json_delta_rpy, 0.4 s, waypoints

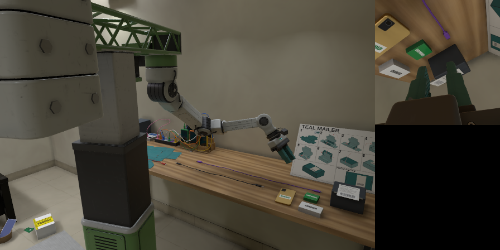R 523 -575 151, -20 -59 -79, 79 -57 23, 26. Base. Camera -709 -439 626, 92 29 -25, 29 -96 -3

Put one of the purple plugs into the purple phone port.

{"arm": {"position": {"x": -13.7, "y": -107.6, "z": -105.3}, "rotation": {"roll": -3.8, "pitch": 18.2, "yaw": 15.1}}, "base": {"forward": 0.0, "left": -0.1, "turn_left": 0.0}}
